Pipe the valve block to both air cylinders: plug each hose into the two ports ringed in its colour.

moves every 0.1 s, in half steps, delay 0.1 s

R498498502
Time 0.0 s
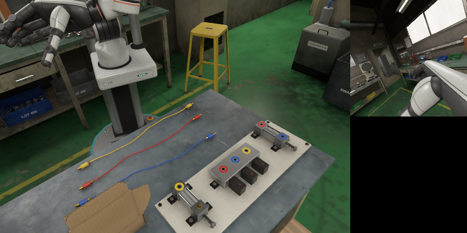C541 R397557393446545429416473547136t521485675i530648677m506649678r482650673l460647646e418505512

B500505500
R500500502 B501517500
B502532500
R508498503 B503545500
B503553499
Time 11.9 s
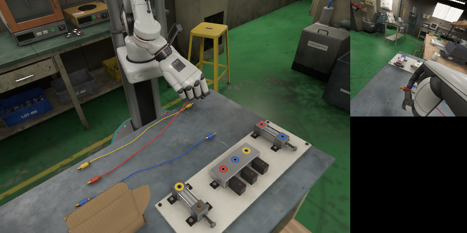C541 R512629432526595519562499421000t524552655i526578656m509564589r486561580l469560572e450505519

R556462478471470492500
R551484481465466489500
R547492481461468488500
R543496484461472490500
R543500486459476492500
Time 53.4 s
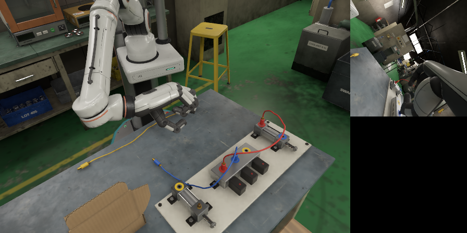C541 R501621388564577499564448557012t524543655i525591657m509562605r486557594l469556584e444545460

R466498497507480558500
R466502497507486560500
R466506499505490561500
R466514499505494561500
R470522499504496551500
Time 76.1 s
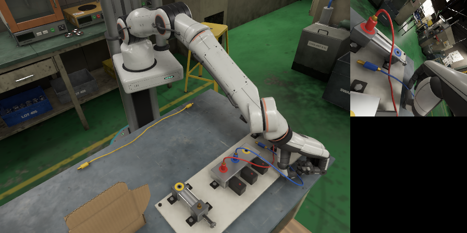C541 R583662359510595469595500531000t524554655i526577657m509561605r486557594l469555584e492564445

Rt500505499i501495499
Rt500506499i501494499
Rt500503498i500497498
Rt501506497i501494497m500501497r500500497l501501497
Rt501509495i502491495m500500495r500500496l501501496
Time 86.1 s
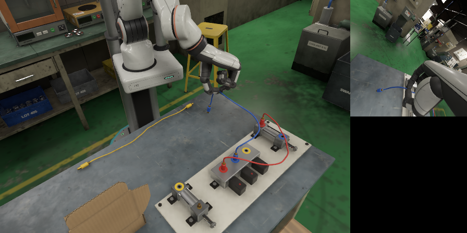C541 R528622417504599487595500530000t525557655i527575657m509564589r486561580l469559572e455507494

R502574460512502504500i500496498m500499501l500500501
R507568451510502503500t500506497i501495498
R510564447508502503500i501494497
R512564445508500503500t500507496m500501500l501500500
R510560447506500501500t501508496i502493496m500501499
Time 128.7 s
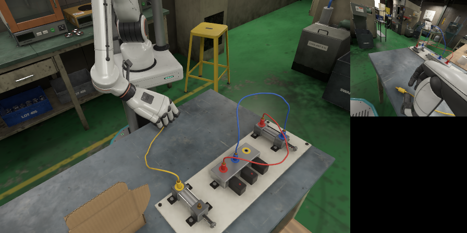C541 R476654428511594531595500467012t524543655i525591657m509562605r486557593l469555585e441512476

hold
hold
R500500502
hold
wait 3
R507512505500502500500
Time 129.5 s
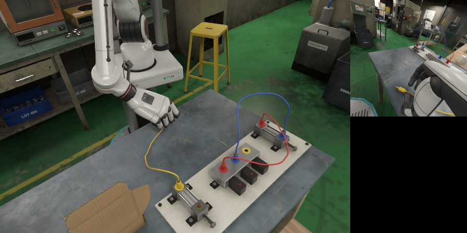C541 R476655428510595531594500467012t524543655i525591657m509562605r486557593l469555585e442513476

R517524511500504498500
R514526512
R507522509500502500500
R503518507
R501512504
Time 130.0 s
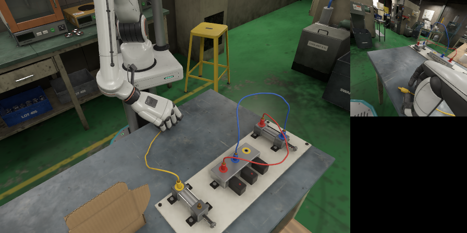C541 R479660430511594531594500465012t524543655i525591657m509562605r486557593l469555585e442514472

R501506504
hold
hold
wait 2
Rt500505500i500495500
R499498504
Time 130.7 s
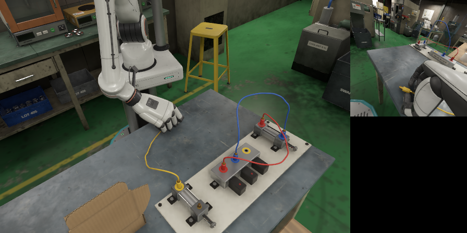C541 R479662431512594531594500465012t524543655i525591657m509562605r486557593l469555585e442515471

Ri501494500
Rt500502500i501494500
Rt500502500i501494500
Rt500502500i500494500
Rt500503500i500494500
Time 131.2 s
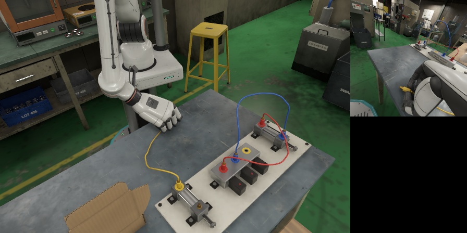C541 R479662431512594531594500465002t524549655i526582657m509562605r486557593l469555585e442515471

Rt500499500i500499499
Rt501503498i501496497m500500499r500500499l501500499
Rt501507496i501493495m500500496r500500496l501501496
Rt501510495i501491495m500500495
Rt501509496m500500495r500500496l501501496
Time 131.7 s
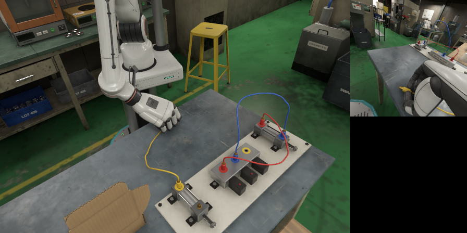C541 R479662431511594531594500465000t524550654i526578656m509562603r486557592l470556583e442515471

Rt501509496m500500495r500500496l501501496
Rm500500496r500501496
Rm500500496r500501496l500501497
Rt501510496i501492496m500500496r500501496l500501497
Rm500500496r500501496l500501497
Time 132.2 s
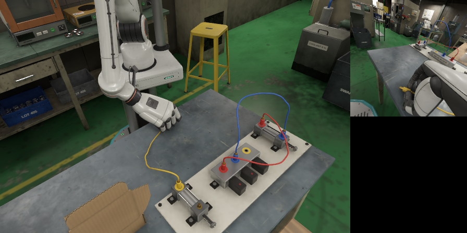C541 R479662431512594531594500465000t524550654i526578656m509562596r486558585l470557577e442515471

Rm500501496r500501496l500501497
hold
R498490500t502517492i503484492m500501499r499502499
R498474500t504526486i505476485
R498452502t504527485i505475484
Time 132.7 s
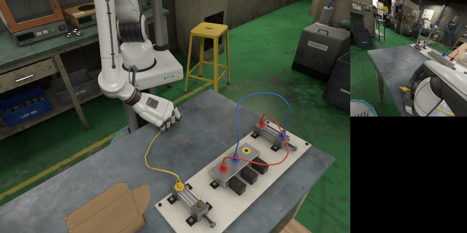C541 R479661431512594531594500465000t524551654i526578656m509563590r486559580l469559573e442514472

R498432502t504528484i506474483m500501499r500501499
R509414493
R527400482r500501499
R551416467502500500500
R578442449
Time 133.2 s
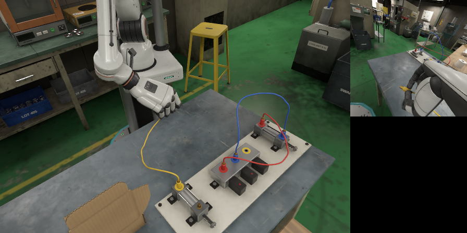C541 R481642429512595530594500465000t525552654i526578657m509564589r486560580l469559573e444508488

R585472446493496491500
R576488451477492476500
R560496465465490466500
R551500471457492465500
R544502476454496469500
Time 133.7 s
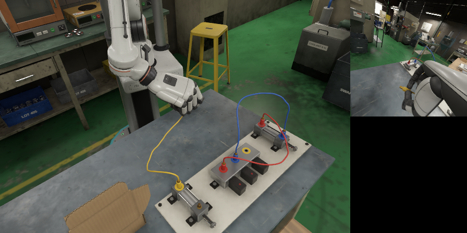C541 R502633416522596517594483472000t525551654i526578657m509564589r486561580l469559573e448509485

R542502478451498474500
R539502480450500482500
R539502480449502486500
R541504482449502492500
R541504482448502498500
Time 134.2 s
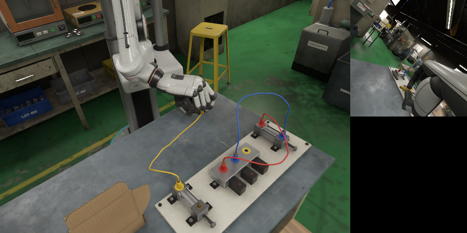C541 R515633407540588476589456489000t525551655i526578657m509564589r486561580l469559573e449509484

R543504482447502504500
R543504482448502508500
R543506480447502514500
R544506478447502518500
R546508477448504521500
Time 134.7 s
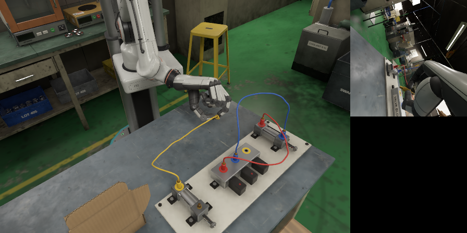C541 R527633399535569437592461509000t525551655i526578657m509564589r486561580l469559573e455510483

R549508473448504524500
R551510467449504529500
R553512459453504531500
R548512449464504525500
R537512441480504513500
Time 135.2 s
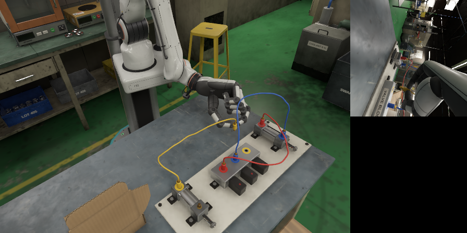C541 R540634389519540410598492517000t525551655i526578657m509564589r486561580l469559573e469515478

R523512445493502505500
R510510459
R502506476
R500502490
R498500498
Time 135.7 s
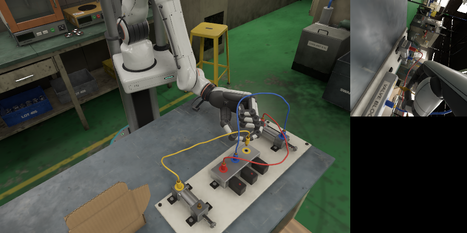C541 R546637376515533407599500516000t525551655i526578657m509564589r486561580l469559573e475521471

hold
hold
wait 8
R498502502498500502500
R497508504496500501500
R497512506496500501500
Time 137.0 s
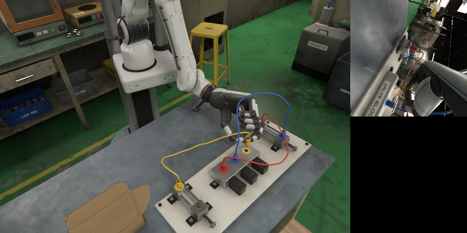C541 R546637376515533407599500516000t525551655i526578657m509564589r486561580l469559573e475521471

R497512506
R497512504
R498510502
R498506500
R500504502
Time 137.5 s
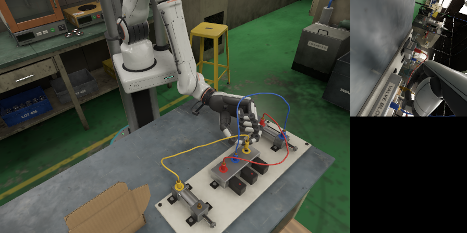C541 R546641376515531406599501516000t525551655i526578657m509564589r486561580l469559573e477524468

R500502500
R500500498
R501500496
R500500498
R498504502
